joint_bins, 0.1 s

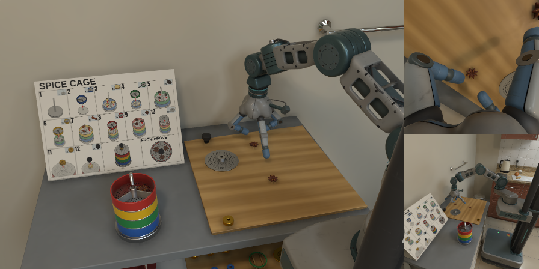R joints 41 -64 55 66 0 59 -66, 645 83 45, 0 0 -100, 2 100 0, 41, tips 0 -30 128, 124 0 138, 0 30 128, -124 0 138. Torso joints 573. Base. Camera -318 449 744, 81 -16 -56, -20 -98 -1

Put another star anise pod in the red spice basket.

127 129 132 128 128 125 133 65 128 128 128 128 128 128 128 128 128 128 128 128 128 128 128 128
